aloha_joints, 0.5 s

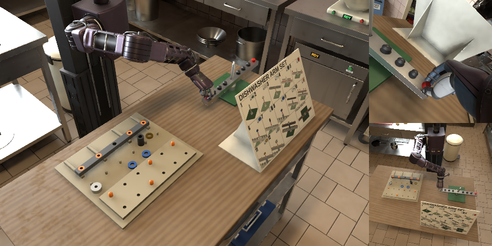R joints 103 11 -121 104 49 -69 119, 530 38 63, 12 6 -99, 98 -15 11, 10, tips 13 28 104, 19 51 106, 6 50 105, -9 36 47, -18 35 43. Torso joints 671. Base. Camera 987 -953 913, -36 64 -68, 86 51 1
[1.800, 0.186, -2.119, 1.808, 0.859, -1.200, 2.082, 0.12, 0.013, 0.028, 0.104, 0.019, 0.051, 0.106, 0.006, 0.050, 0.105, -0.009, 0.036, 0.047, -0.018, 0.035, 0.043, 0.671, 0.000, 0.000, 0.000]

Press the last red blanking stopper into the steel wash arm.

[1.820, 0.175, -2.107, 1.797, 0.913, -1.216, 2.036, 0.00, 0.015, 0.050, 0.096, 0.017, 0.039, 0.101, 0.005, 0.040, 0.100, -0.009, 0.036, 0.047, -0.018, 0.035, 0.043, 0.670, 0.000, 0.000, 0.000]
